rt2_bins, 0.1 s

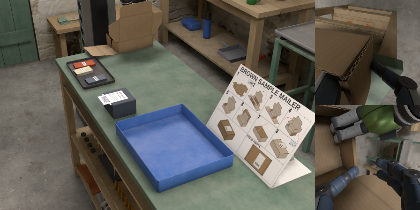R 558 71 988, 0 72 -69, -15 68 71, 30, tips 0 -24 146, 12 23 147, -12 23 147. L 506 89 872, 34 -27 -90, -1 96 -29, 6, tips 0 13 145, 12 -11 147, -12 -11 147. Base. Camera 2642 -863 1878, -76 37 -54, 44 90 0

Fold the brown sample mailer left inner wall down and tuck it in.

0 126 109 130 128 128 123 194 128 128 128 128 128 128 128 128 128 128 128 128 128 128 128 255 128 124 126 128 132 126 128 131 126 128 128 128
